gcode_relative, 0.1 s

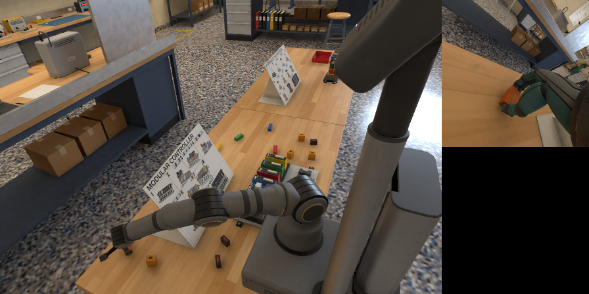R 623 207 18, 0 0 -100, 84 -54 0, 34, tips 13 15 104, 18 62 105, 4 62 105. Base. Camera -7 555 889, 39 -70 -60, -89 -44 -7

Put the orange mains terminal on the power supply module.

G91 G1 X0.0 Y0.0 Z0.0 A0.0 B0.0 C0.0 S19.2
M100 (thumb) 1.1 1.1 -1.0
